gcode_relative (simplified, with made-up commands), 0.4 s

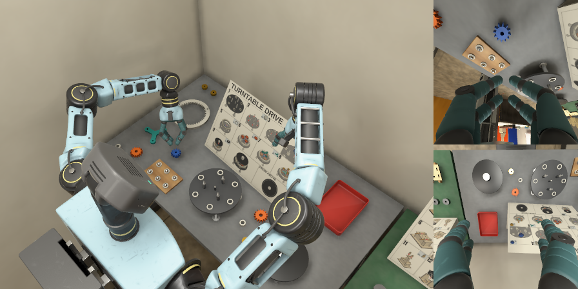R 554 -118 379, 0 0 -100, 0 100 0, 112, tips 19 -66 131, 19 66 131, -19 66 131, -19 -66 131. L 445 327 150, -34 -37 -86, 74 -67 0, 9, tips 19 13 129, 19 -12 129, -19 -12 129, -19 12 129. Base. Camera -75 -466 1310, 42 45 -79, 70 -71 -4

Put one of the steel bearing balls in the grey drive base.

T2 G91 G1 X-41.5 Y23.4 Z-44.7 A-5.7 B5.2 C12.0 S14.0
T2 M100 (thumb) 0.0 0.2 0.7
T2 M100 (index) 0.0 -0.8 0.4
T2 M100 (middle) 0.0 -0.8 0.4
T2 M100 (ring) 0.0 0.4 0.4
